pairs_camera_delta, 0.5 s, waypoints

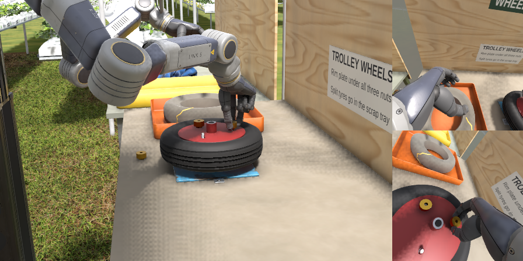R 91 -18 1248, 3 96 28, 45 -27 85, 18, tips 14 30 123, 24 65 125, 6 63 124, -10 40 58, -21 40 53. L 6 -251 1568, 32 87 -38, -92 20 -33, 65, tips 15 -7 124, 21 -87 125, 4 -87 126, -13 -87 122, -28 -89 109. Base. Camera 457, -3 -96 -29

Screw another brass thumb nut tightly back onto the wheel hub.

R: position x=-3 y=-1 z=+2 rotation rx=+2.3 ry=+53.9 rz=+16.1 grip=-15 thumb thumb_x=+6 thumb_y=+27 thumb_z=-11 index index_x=-3 index_y=-16 index_z=-6 middle middle_x=+0 middle_y=-11 middle_z=-5 ring ring_x=+0 ring_y=+1 ring_z=-1 little little_x=+0 little_y=+1 little_z=-1 | L: position x=+0 y=+0 z=+0 grip=-1 thumb thumb_x=+0 thumb_y=+0 thumb_z=+0 index index_x=+0 index_y=-1 index_z=+0 middle middle_x=+0 middle_y=-1 middle_z=+0 ring ring_x=+0 ring_y=+0 ring_z=+0 | base forward=+0 left=+0 turn_left=+0.0
